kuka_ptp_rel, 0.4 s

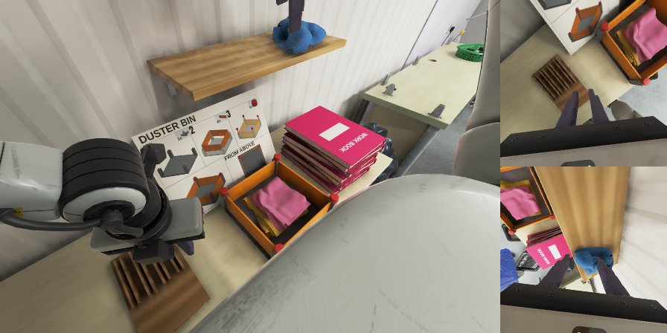R joints 144 52 -113 88 -95 111 -42, 484 -451 504, 29 -48 -83, 83 -31 47, 68. L joints 123 1 -115 113 -76 55 74, 340 -49 188, 15 -8 -99, -49 -87 0, 26. Torso joints 362. Base. Head -40 46. Camera 132 -52 582, 53 -45 -72, -64 -77 0

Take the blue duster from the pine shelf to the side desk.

R: PTP_REL {A1 0.38, A2 -4.49, A3 -5.12, A4 -9.82, A5 4.28, A6 -0.24, A7 -16.09}
L: PTP_REL {A1 -0.05, A2 -0.04, A3 -0.05, A4 -0.03, A5 -0.05, A6 -0.04, A7 0.01}
